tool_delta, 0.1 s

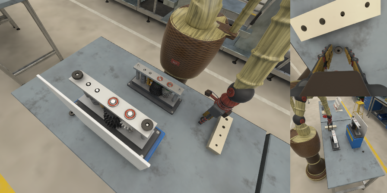R 381 651 260, 0 100 0, -77 0 -63, 46. Base. Camera 675, 7 86 51, 100 -8 0

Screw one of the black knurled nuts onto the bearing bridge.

R500500500500501499460 B500500500
